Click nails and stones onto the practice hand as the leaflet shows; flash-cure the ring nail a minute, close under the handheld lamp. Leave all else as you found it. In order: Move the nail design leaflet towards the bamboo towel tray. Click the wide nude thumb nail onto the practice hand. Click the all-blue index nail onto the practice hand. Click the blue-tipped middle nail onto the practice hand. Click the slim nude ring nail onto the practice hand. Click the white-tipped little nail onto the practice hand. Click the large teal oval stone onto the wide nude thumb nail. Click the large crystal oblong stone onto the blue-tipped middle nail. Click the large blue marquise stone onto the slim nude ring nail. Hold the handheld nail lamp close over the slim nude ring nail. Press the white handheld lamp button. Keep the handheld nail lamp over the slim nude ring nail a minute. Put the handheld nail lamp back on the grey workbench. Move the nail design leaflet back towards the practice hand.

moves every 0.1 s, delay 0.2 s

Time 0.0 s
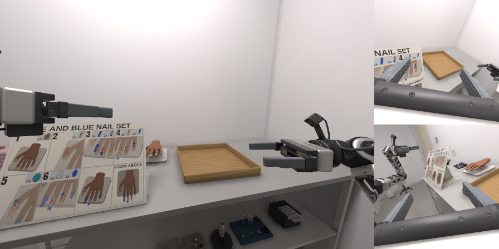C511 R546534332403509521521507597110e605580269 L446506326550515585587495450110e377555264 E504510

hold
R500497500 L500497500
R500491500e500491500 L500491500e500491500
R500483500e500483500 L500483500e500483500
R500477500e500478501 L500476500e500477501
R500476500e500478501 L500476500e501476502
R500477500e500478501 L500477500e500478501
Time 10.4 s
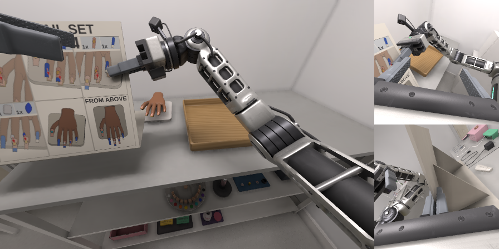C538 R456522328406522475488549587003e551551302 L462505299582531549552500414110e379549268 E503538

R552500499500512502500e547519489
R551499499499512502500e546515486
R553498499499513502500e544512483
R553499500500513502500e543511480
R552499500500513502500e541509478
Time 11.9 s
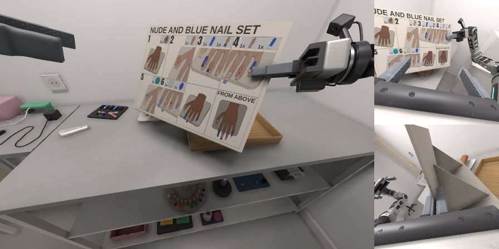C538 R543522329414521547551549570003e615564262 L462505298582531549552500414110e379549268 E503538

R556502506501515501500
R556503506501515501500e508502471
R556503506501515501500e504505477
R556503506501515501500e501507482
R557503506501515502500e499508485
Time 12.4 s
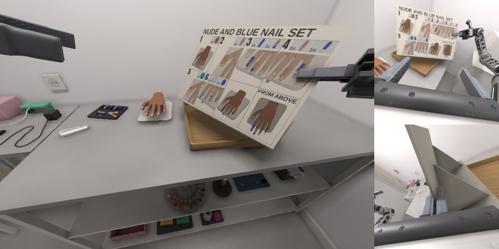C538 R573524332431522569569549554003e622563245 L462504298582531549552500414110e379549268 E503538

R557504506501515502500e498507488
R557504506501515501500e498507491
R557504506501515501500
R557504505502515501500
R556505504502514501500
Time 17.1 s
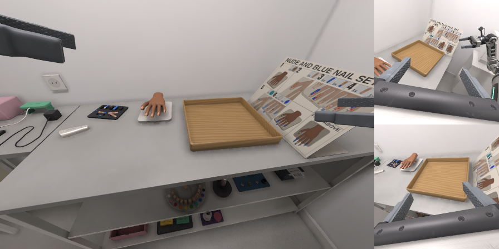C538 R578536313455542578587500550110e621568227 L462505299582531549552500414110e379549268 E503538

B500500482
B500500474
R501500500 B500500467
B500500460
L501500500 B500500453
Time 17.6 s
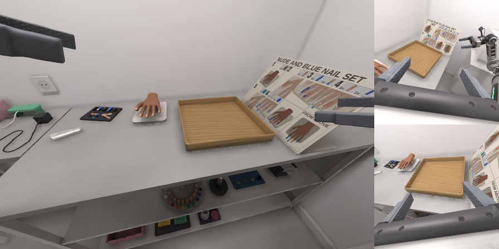C538 R578536313455542578587500550110e621568225 L462505299582531549552500414110e380549270 E503538

B500500447
B500500441
B500500436
B500500432
R501500499 B500500428
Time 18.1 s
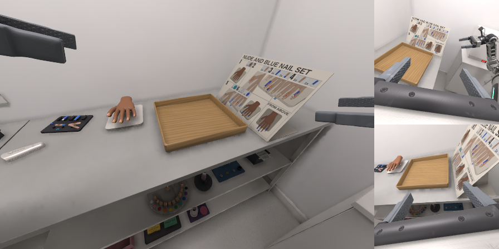C538 R578536313455542579587500550110e621568223 L462505299582531549552500414110e380549271 E503538

B500500424
B500500421
B500500419
B500500418
B500500417
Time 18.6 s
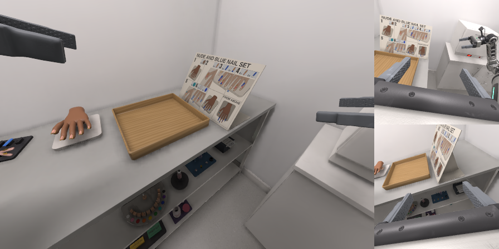C538 R578536312455542579587500550110e621568223 L462505299582531549552500414110e380549272 E503538

B500500417
B500500417
B500500419
B500500421
L500500500 B500500424
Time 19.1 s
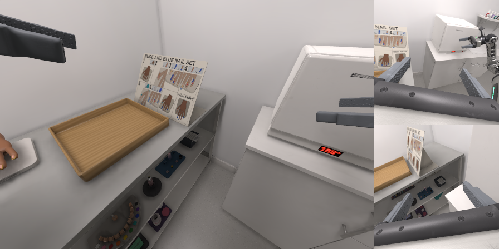C538 R578536312455542579587500550110e621568223 L462505299582531549552500414110e380549272 E503538

B500500428
B500500432
B500500436
B500500441
R499500501 B500500447
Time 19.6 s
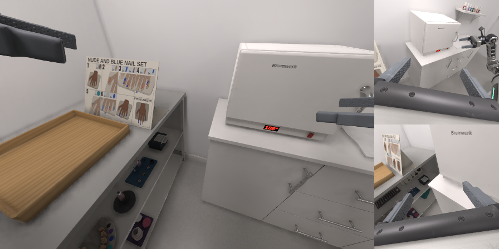C538 R578536312455542579587500550110e621568224 L462505299582531549552500414110e380549271 E503538

B500500454
B500500460
B500500467
B500500474
L499500500 B500500482
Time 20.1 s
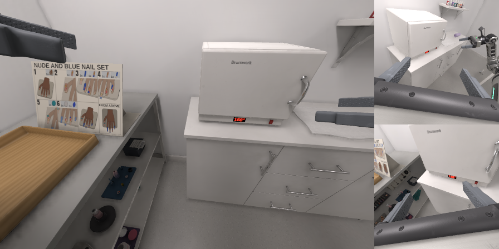C538 R578536313455542579587500550110e621568225 L462505299582531549552500414110e379549269 E503538

B500500489
R499500501 B499500496
B494500500
B484500500
B473500500
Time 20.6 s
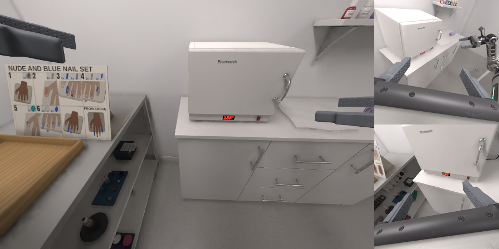C538 R578536313455542578587500550110e621568226 L462505299582531549552500414110e379549267 E503538

B464500499
B456500499
B449500499
B443500500
B438500499
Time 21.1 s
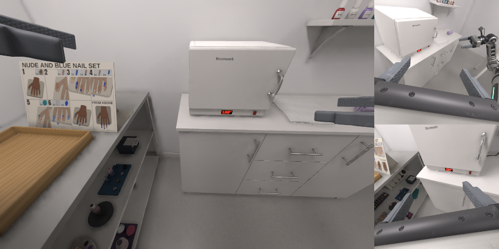C538 R578536313455542578587500550110e621568223 L462505299582531549552500414110e379549265 E503538

B434500499
B432500499
B432500499
B434500499
R500500500 B437500499
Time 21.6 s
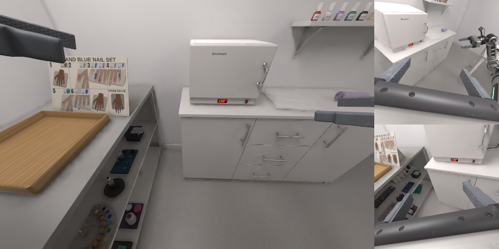C538 R578536313455542579587500550110e621568223 L462505299582531549552500414110e379549265 E503538

B441500500
B446500500
B453500499
B461500499
B469500500
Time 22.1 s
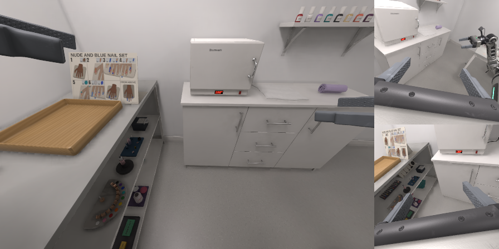C538 R578536313455542579587500550110e621568225 L462505299582531549552500414110e379549266 E503538

B479500500
B489500500
hold
hold
L500500500
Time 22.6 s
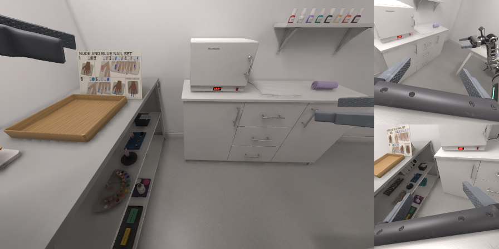C538 R578536313455542579587500550110e621568227 L462505299581531549552500414110e379549268 E503538

hold
hold
E507499
E527496
E556492
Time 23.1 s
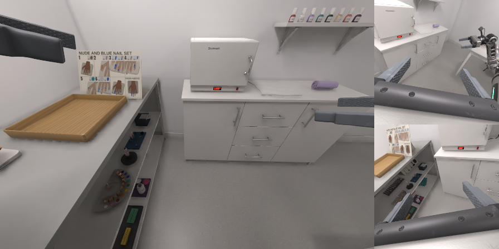C538 R578536312455542579587500549110e621568226 L462505299582531549551500414110e379549269 E504538

E588487
E617483
E638480
E650478
E650478
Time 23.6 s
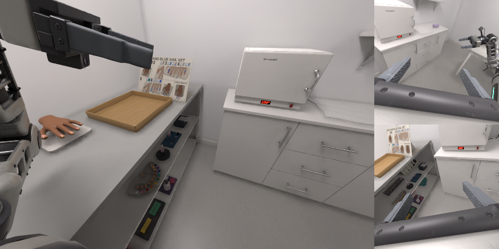C534 R607537266496542591600500504110e606569170 L498506308595531506506500400110e410551319 E531534

E640480
E620483
E592487
E557492
hold
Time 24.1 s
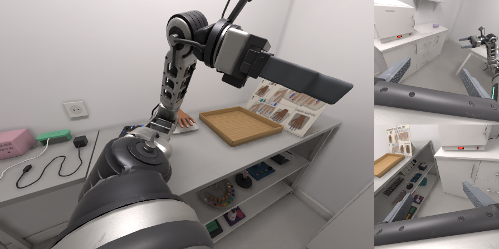C528 R605540185557542570578500437110e540571114 L550508289575531441439500421110e492553355 E572528

hold
hold
hold
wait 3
L501501501
L504503502500498502500
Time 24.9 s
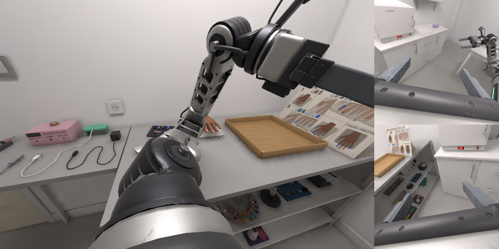C527 R600540175564542564571500430110e529572110 L556509283569531434431500428110e504553355 E578527

L508506505501494504500
L513510509501491507500
L517515513501488509500
L520519519501484510500
L521523525502481511500
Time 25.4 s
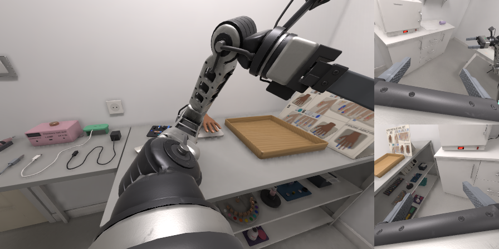C527 R600540175564542564571500430110e529572110 L561513287573538444441494419110e501550356 E578527

L522527532502477513500e477482505
L520530540501474513500e471478503
L516532549501471512500e469479501
L511534557502468512500e469480500
L504535565502465511500e467479497
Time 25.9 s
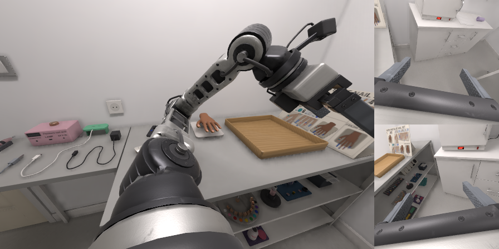C527 R600540175564542564571500430110e529571110 L572528306579557479484487402110e488540358 E578527

L494535571502463510500e464478496
L483534576503462508500e462481493
L473532578503462506500e464483489
L462530578504462504500e463484486
L452527575505462503500e463485484
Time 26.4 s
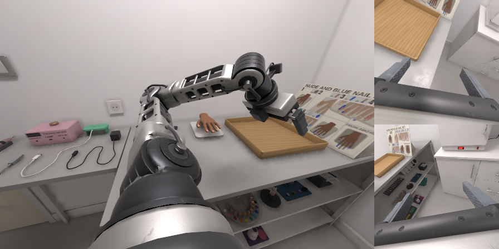C527 R600540175564542564571500430110e529572110 L567547345564570532551493414110e468530354 E578527

L443524569505463502500e464488482
L437522561505466501500e466491480
L434519553506468500500e469494480
L433517545506470500500e472494480
L434515536505473500500e473494479
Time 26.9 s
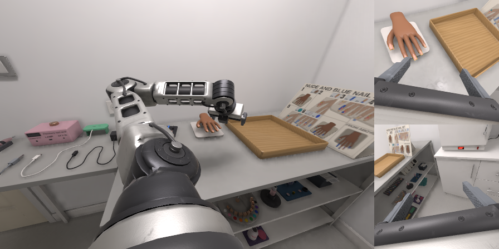C527 R600540175564542564571500430110e529572110 L536560380527566570593500463110e449524344 E578527

L438513527505477500500e477496480
L444512519505480499500e482499482
L453510514504484499500e485499484
L462508509503487500500e487499487
L471506505502490500500
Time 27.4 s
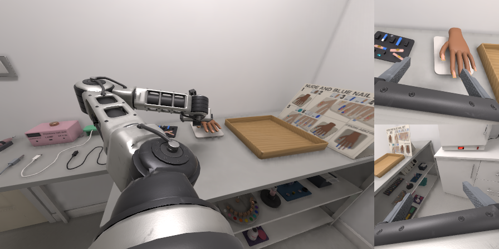C527 R600540175564542564571500430110e529572110 L504567394497559580600500504110e437522333 E578527

L481504503502494500500
L491501502
hold
hold
hold
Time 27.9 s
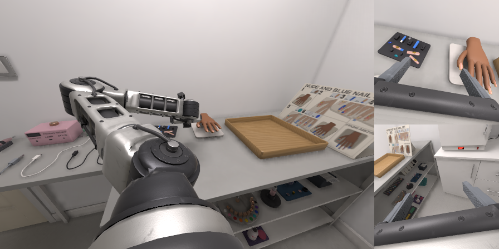C527 R600540175564542564571500430110e529571110 L495569396489557581599500513110e434521330 E578527

hold
L501500500
hold
L501500500
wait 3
L486510513500499500460
L472520527500499500460
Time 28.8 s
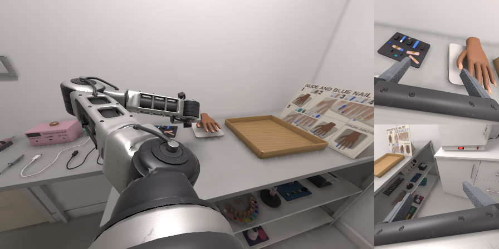C527 R600540175564542564571500430110e529571110 L496569396489557581599500513110e435521331 E578527

L466524533500500500460
L467523533500501500460
L467523533500500500467
L468522531499501500500
L478516522495505500500
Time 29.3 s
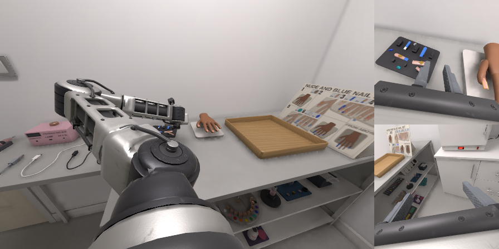C527 R600540175564542564571500430110e529572110 L479580413488557581599500514020e432522328 E578527

L489509512492509500500
L496504505490512501500
L499503502489513501500
L500502500488514500500
L501501500488514500500e515474504
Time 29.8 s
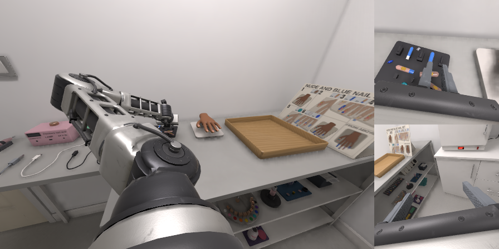C527 R600540175564542564571500430110e529572110 L473586419501569573600502497020e434516328 E578527

L500501501490514501500
L501501502491515501500
L501501501492516502500
L502502499494517502500
L502503499495518502500
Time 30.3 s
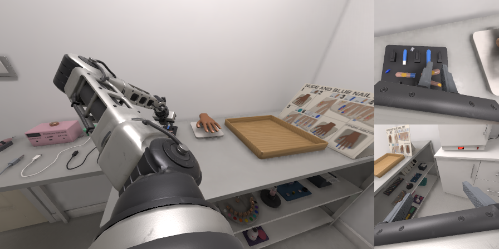C527 R600540175564542564571500430110e529572110 L473586420517581556595501470020e437512329 E578527

L501503500495518502500
L501502500495518502500
L501502499496518502500
L502502499498518502500
L501501499499518501500
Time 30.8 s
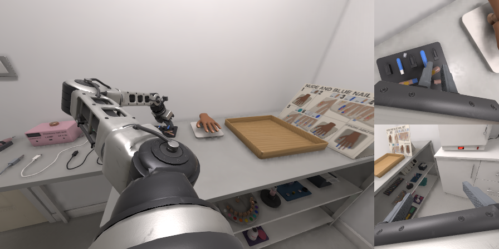C527 R600540175564542564571500430110e529572110 L474588419531586541580500440020e434524331 E578527

L500501499499518501500
L500502500499518501500
L501502500500518501500
L501502499500518501500
L500502499500518500500
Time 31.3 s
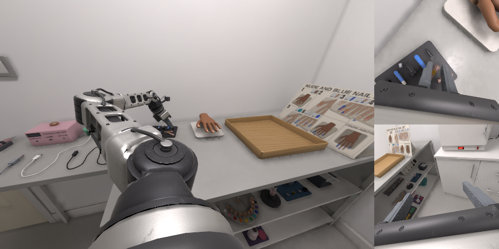C527 R600540175564542564571500430110e529572110 L474588419541587527555500417020e436531334 E578527

L500502499500518500500
L500501499500518500500
L500501499500517500500
L500501500500511501500
hold
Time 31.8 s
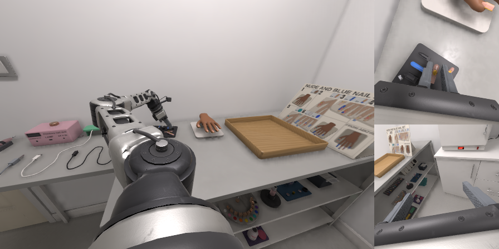C527 R600540175564542564571500430110e529572110 L474589419548587512525500403020e442535340 E578527

hold
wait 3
L499500500
hold
L499501500
hold
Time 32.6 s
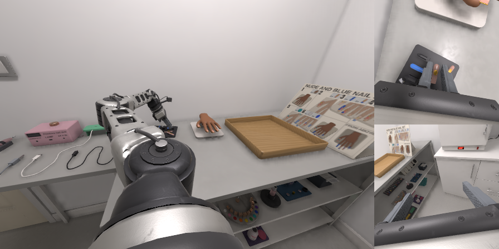C527 R600540175564542564571500430110e529572110 L474589419547588510521500402020e443535341 E578527

hold
L502508499
L503515498500501500500
L502515498
L501511499
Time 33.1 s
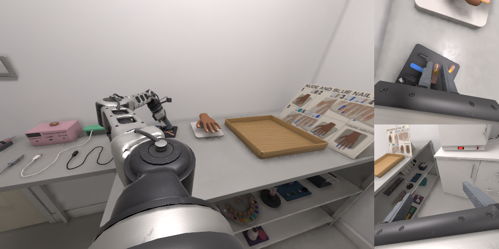C527 R600540175564542564571500430110e529572110 L475592418547588510521500402020e443537341 E578527

L500506500
hold
hold
L500500500500500500494
hold
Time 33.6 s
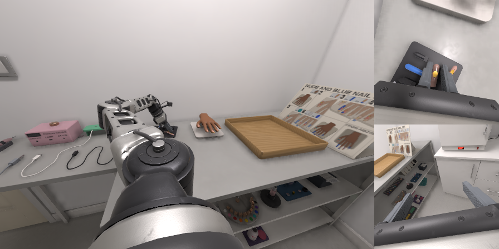C527 R600540175564542564571500430110e529572110 L475596418547587510520500402020e443538341 E578527

L500500500500500500495
hold
L500500500500500500496
L500500500500500500504
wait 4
L500488500500500500490
L502477500500499500500
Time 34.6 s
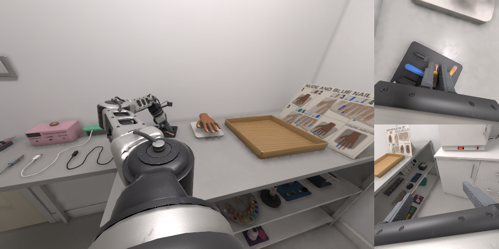C527 R600540175564542564571500430110e529572110 L475596418547587510520500402013e443538341 E578527

L506477498500494500500e493491495
L511483498500488500500e489493490
L515489497500484499500e488491489
L518492496500482499500
L518493496500481500500
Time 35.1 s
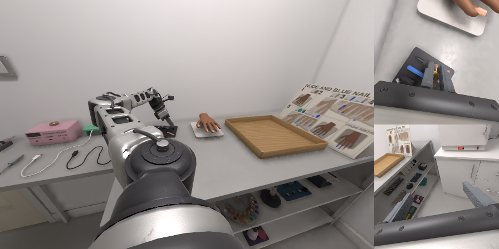C527 R600540175564542564571500430110e529571110 L479586417545587517535500407013e439533337 E578527

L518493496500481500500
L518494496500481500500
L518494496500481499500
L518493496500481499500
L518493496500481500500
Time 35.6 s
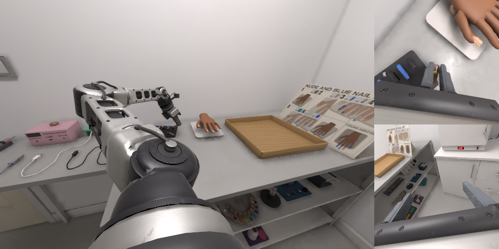C527 R600540175564542564571500430110e529572110 L489582415536587532566500425013e437523334 E578527

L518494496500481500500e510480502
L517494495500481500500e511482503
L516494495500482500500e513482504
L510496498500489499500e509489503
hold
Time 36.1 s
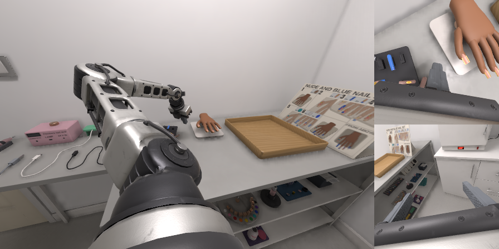C527 R600540175564542564571500430110e529572110 L499579413523587543588501452000e443511335 E578527

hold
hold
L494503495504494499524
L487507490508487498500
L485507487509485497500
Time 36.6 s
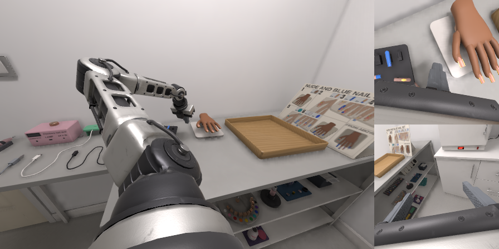C527 R600540175564542564571500430110e529572110 L499579412521586546591500458016e443509334 E578527

L486507487508485497500
L485508487508485497500
L485508487508485498500
L486508487509485499500
L485508488510485499500
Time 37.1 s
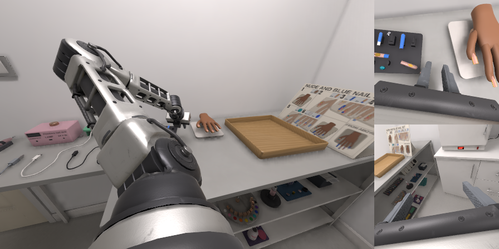C527 R600540175564542564571500430110e529572110 L490583405509577564599501485024e440504328 E578527

L485507488510485499500
L486507488509485500500
L490511491509485501500
L494513494508486501500
L498509497505492500500
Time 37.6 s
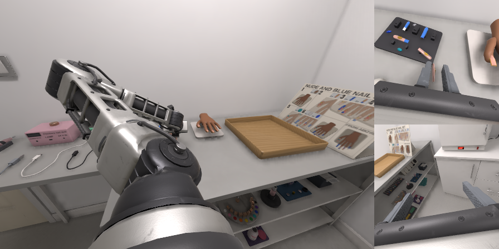C527 R600540175564542564571500430110e529572110 L483588398490564576599500513024e435514328 E578527

L499503499502497500500
hold
hold
L503507502500497500500
L505514503500494500500
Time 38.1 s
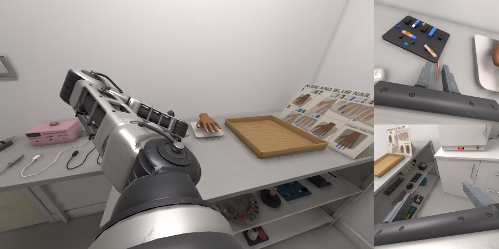C527 R600540175564542564571500430110e529572110 L482590397484560578598500521024e436517331 E578527

L504515503499495501500
L501511501
L500506500500500500500
hold
L500500500
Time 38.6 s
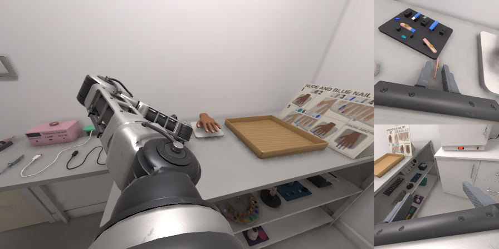C527 R600540175564542564571500430110e529572110 L484596398479560577596500526024e441520337 E578527

L500500500500500500497
L500500500500500500496
L500500500500500500497
hold
L500500500500500500497
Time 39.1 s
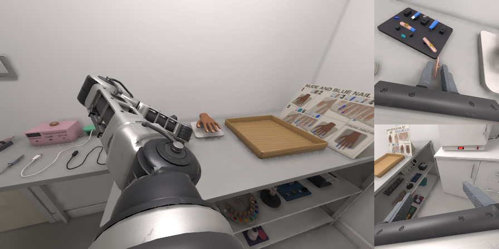C527 R600540175564542564571500430110e529572110 L484596398479560577596500526018e441520337 E578527

hold
L500500500500500500497
hold
L500500500500500500497
hold
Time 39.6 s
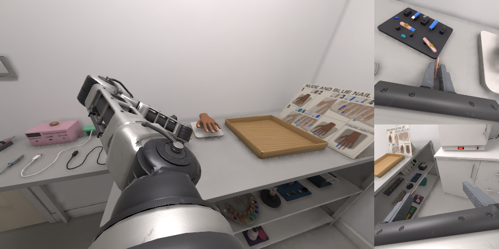C527 R600540175564542564571500430110e529572110 L484596398479560577596500526012e441520337 E578527

L500500500500500500497
hold
hold
hold
L501500497
L502500493
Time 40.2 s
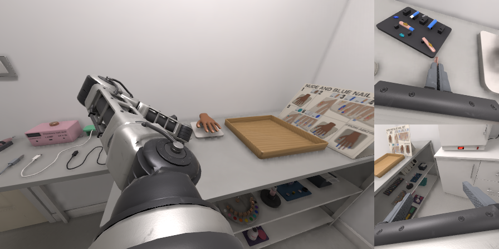C527 R600540175564542564571500430110e529572110 L484596398479560577596500526003e441520337 E578527

L503500492
L503500493
L502500496
L501500498500500500526
L500500500
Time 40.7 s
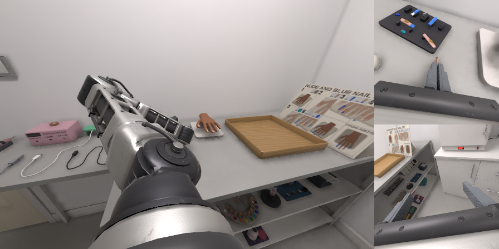C527 R600540175564542564571500430110e529572110 L485596395479560577596500526003e441520337 E578527

hold
hold
hold
L500497500
L499495500
L497496499
